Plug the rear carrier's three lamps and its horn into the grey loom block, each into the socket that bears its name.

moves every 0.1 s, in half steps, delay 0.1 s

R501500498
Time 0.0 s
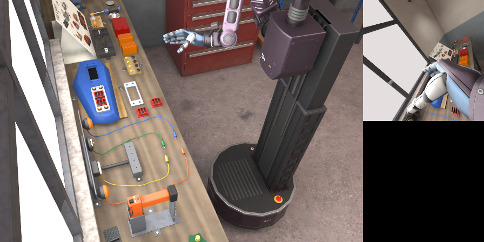C549 R499694511416521449448503586080t513490603i518589604m503590605r489590602l476588586e561633548

R501494498
R501482498e500482500
R503466499e499466497
R503454499e500456500
R503448499e503454507
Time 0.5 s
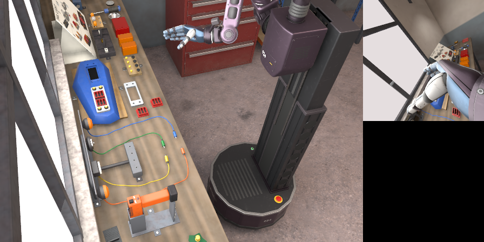C549 R499690511416521449448503586080t513490603i518589604m503590605r489590602l476588586e561629549

R501450498e504456505
R501456498e502458501
R501458498e500460500
R501462498e498460499
R501466498e496462495
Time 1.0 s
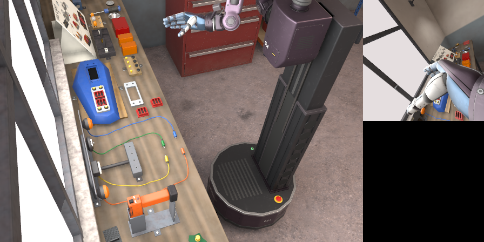C549 R499677511417521449448503586080t513490603i518589604m503590605r489590602l476588586e562617550

R503476499e495470490
hold
hold
hold
R501498498
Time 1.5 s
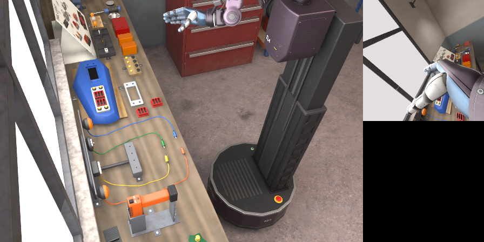C549 R499672511416521449449503586080t513490603i518589604m503590605r489590602l476588586e561611548

hold
B500501500
B502507501
B504516501
B507526502
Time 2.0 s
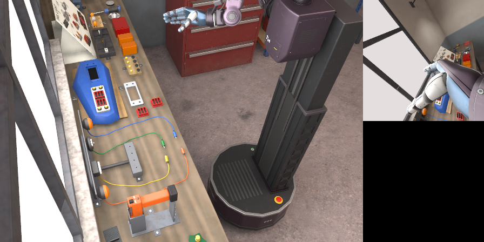C549 R499672510417521449448503586080t513490603i518589604m503590605r489590602l476588586e561611547

B510535503
B512544504
B514551505
B515556505
B516560505
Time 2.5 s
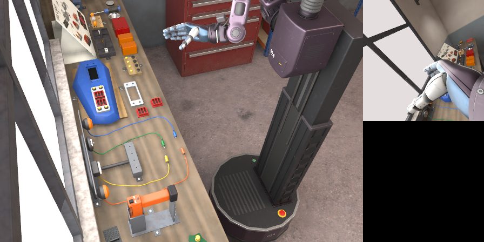C549 R500672483417521448447503585080t513490603i518589604m503590605r489590602l476588586e561611525

B517564506
B518564506
B518564506
B517563505
B516559505
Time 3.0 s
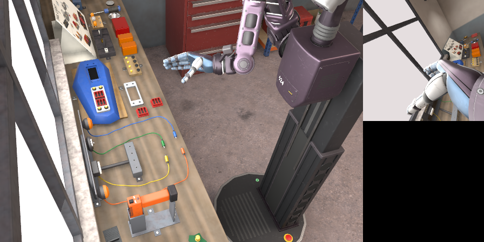C549 R502672444418521446445503584080t513490603i518589604m503590605r489590602l476588586e562611488

B515554505
B513547505
B511540504
B509533503
B506523502
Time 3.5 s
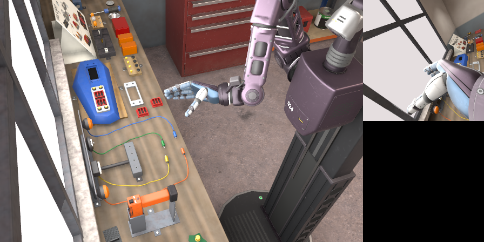C549 R504672414419521445444503583080t513490603i518589604m503590605r489590602l476588586e563611457

B503513501
hold
hold
hold
hold
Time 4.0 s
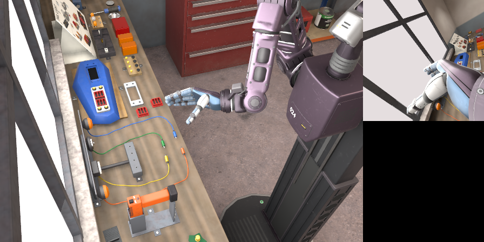C549 R505672410419521444444503583080t513490603i518589604m503590605r489590602l476588586e564611450

hold
hold
Rm500497500
Ri498500500m500480498r500487501l500496502
Ri496500500m501457483r500463494l502476506
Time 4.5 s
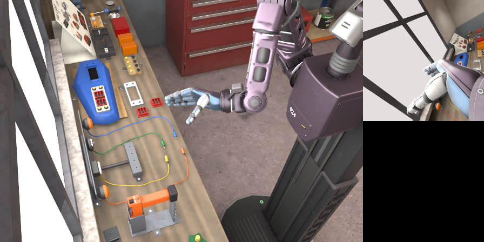C549 R505672410420521444444503583080t513490603i518589604m503587605r489589602l476588586e564611450

Ri496500500m502454463r502448471l505451493
Ri497500500m501472464r502460456l506451469
Rm501490478r502484464l504473462
Rr501497484l501494472
Rm500499495l500501489
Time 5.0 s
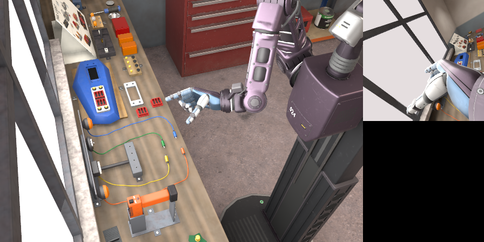C549 R505672410420521444444503583061t513489603i513589604m505537566r491534560l482532557e564611450

Rr500500498
R501502498498500499500m500500498r500501497l500500499
R502510497497500493500l500500499
R500522496494502487500r500500498
R501534494491504480500
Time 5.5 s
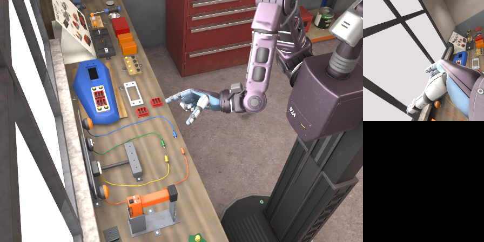C549 R505673409420522444444506583060t513489603i513589604m505537562r492534556l482532550e563611451

R503546490487506471500
R508560486482506464500e453522520
R514570481481504454500e442530526
R523578474482500445500e440536529
R535582462482494437500e436544532
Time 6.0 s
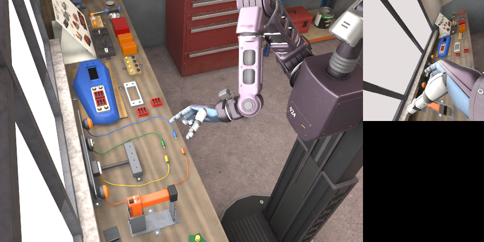C549 R507689406428540443455535582060t513489603i513589604m505537562r492534555l482532550e553616454

R547580449479488431500e432554536
R557568441475486426500e431564540
R561552434467482424500e431576547
R557530429455482424500e435586554
R544502428444486426500
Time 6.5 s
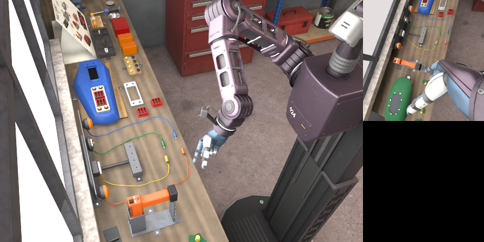C549 R522708390472558424485576564060t513489603i513589604m505537562r492534555l482532550e535632464

R520474433433492429500
R490452443425500435500
R469438455420510440500
R469440467427520435500
R491464473445530413500
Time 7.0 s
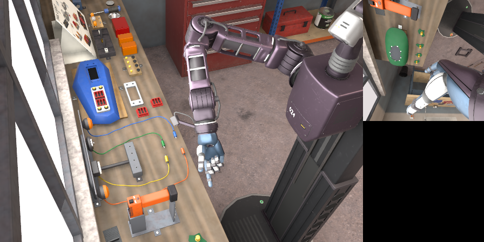C549 R522697374494507400540591504060t513489603i513589604m505537562r492534555l482532550e522661480

R516490477466532386500
R525502482479528368500
R515504490484524361500e514622504
R502506501483520359500e525628508
R487512513483518359500
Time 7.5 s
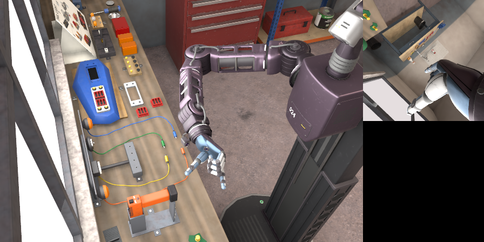C549 R523694370467506406595501467060t513489603i513589604m505537562r492534555l482532550e521690484

R472518523483516359500e546616516
R446528539482522365500e557610525
R400546568479540384500e566596542
R368576602485556405500e571578560
R367608630496562414500
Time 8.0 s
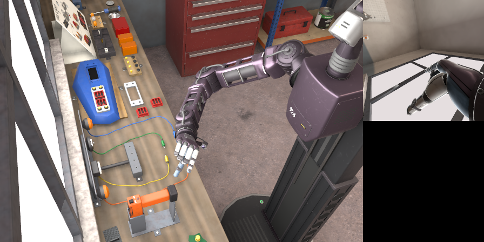C549 R508702380467529410533414460060t513489603i513589604m505537562r492534555l482532550e534719491

R389630648503560418500
R422640652508554421500e577540566
R455640651508546425500e578530561
R486634646509538431500e574520559
R508622641510532434500e569510556
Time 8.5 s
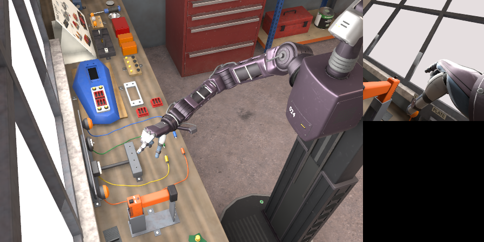C549 R481742425462565434439429465060t513489603i513589604m505537562r492534555l482532550e554730510

R525606632509524440500e563502550
R535590624509518447500e557492549
R539570617512514453500e548482548
R540552611515510460500e539474547
R540534599515504467500e531470542
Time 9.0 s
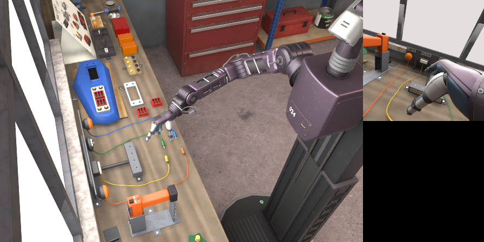C549 R489767461490584446407473475060t513489603i513589604m505537562r492534555l482532550e570729524

R538520584512500472500e525470536
R533510565509500477500e517472529
R528504550506498483500e513476524
R522500537504498486500e508480517
R517500527502498489500e506484513
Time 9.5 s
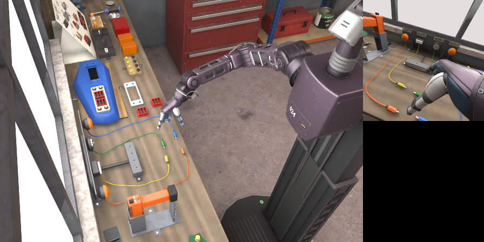C549 R499772481509588454404496474060t513489603i513589604m505537562r492534555l482532550e577722533

R511498513501498494500e502490508
R504498505
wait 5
R502500497
hold
hold
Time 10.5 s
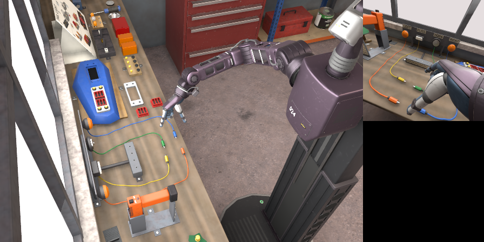C549 R501772484513588455404500473060t513489603i513589604m505537562r492534555l482532550e578719535

R498500496t500501500i500499500
R481514489t500508501i500491500
R462532482t500512496i500486493
R453552481t500514490i500485487
R455566482t500512487i500489488
R471568487t500511490i500490494
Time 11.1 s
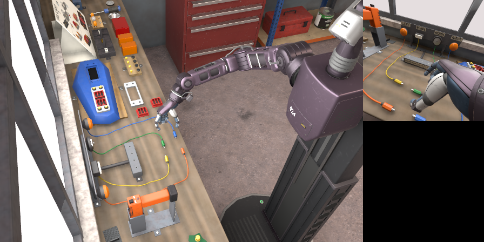C549 R494778481513588454404500473039t513503600i513573598m505537562r492534555l482532550e572726529

R488564493t501511495i501490499
R499554497t501510498i502489500
R501542498t501510500i501495500
R503522499t500504500i500499499
Rt500503499i501494497m500500499r500500499l500500499
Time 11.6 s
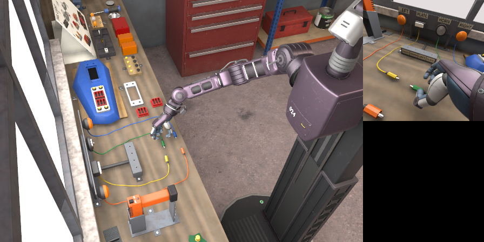C549 R490794479513588454404500472015t514519591i515558592m505537562r492534555l482532550e568734517

Rt500498500i500498500m501500500r499500500l500501500
Rt500502500i500499501m501500500r500500501
Rt501506498i501494499m500500499r500500499l501500500
Rt502516493i503485492m500500497r500500497l500500498
R500498500t500500501i499502500m499500500r500501500l500499500
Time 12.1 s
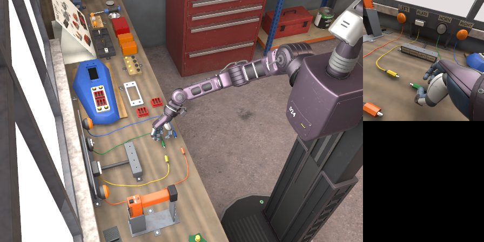C549 R490795479513588455404500473009t514523590i515554591m506537562r492534555l482533550e568734517

Rt499495502r500500501l500500501
Rt499492503m500500502
hold
Ri500501501
hold
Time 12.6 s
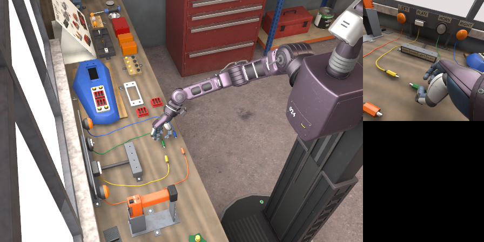C549 R490795480513588455404500473010t514523590i514556591m505536562r492534555l482533550e568734517

R501506498
R501518498
R501524498
R502524497
R501518498
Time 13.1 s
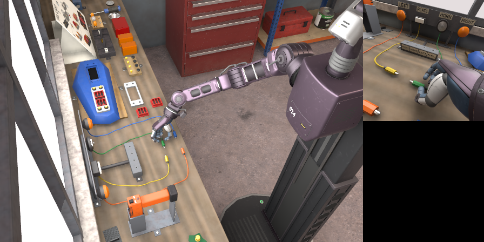C549 R490799480513588455404500473011t514523590i515556592m505536562r492534555l482533550e567735515

R501514498
R501508498
hold
hold
Rt500505500i500495500
hold
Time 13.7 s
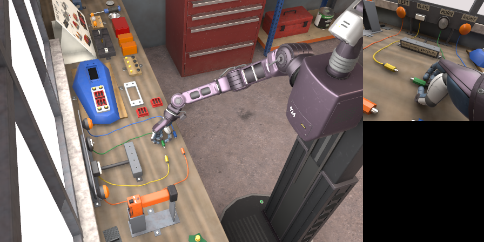C549 R490802480513588455404500473010t514523590i515556592m505536562r492534555l482533550e566736513

Ri500495500
Ri501495500
Ri501495500
Rt500500499i500498499
Rt501506496i501493495m500500498r500500498l500500498
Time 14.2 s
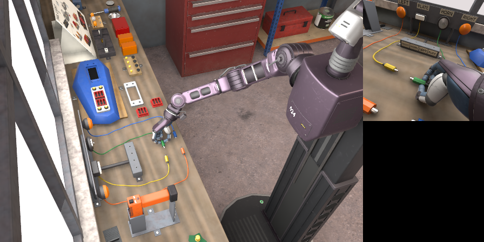C549 R490802480513588455404500473003t515527590i515549592m505536562r492534555l482533550e566736513

Rt502513493i503488492m500500497
R501496498t501510496i502491495r500500497l501500498
R501490498t500506498i501494498m500500497l501501498
R501484498r500500498
R501478498t501507498i501493497m500500497r500500498l500500498
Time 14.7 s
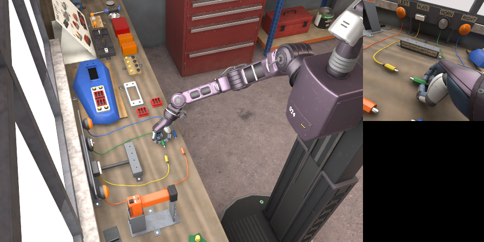C549 R490801480513588455404500473002t515528589i515548591m506537558r492534552l483534547e567736513

R501474498r500500498l500500498
R501474498
R501480498m500500498r500500498l500500498
hold
R501496498
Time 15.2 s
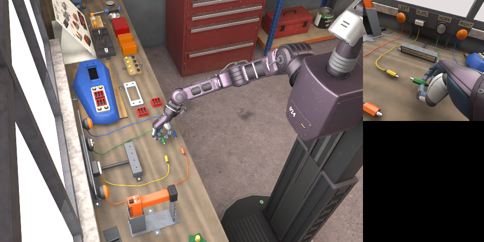C549 R490795480513588455404500473002t515528590i515548591m506537555r492534549l482534544e568734517

Rm500501498r500501499l500501499
hold
R502490497506496506500
R501476494517490515500
R501468491523488521500r500501499
R497466486526486523500
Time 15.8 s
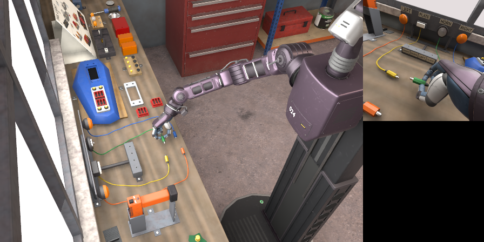C549 R490793479509591460405497469002t515528590i515548591m506538553r492535548l482535543e569733519

R493470481526486523500
R487474478526486523500
R486480473526484523500
R484484469525484524500
R481486470525486524500
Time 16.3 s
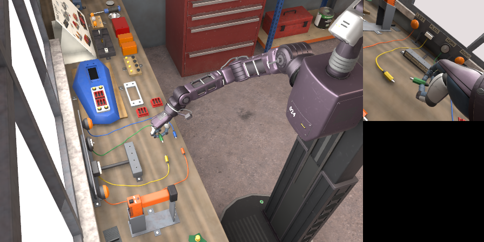C549 R487786476493598484412486454002t515528590i515548591m506538553r492535547l482535543e569731521

R481490470526486523500
R484492469526486523500
R483492471525486524500
R483494471525484524500
R483496471526484523500
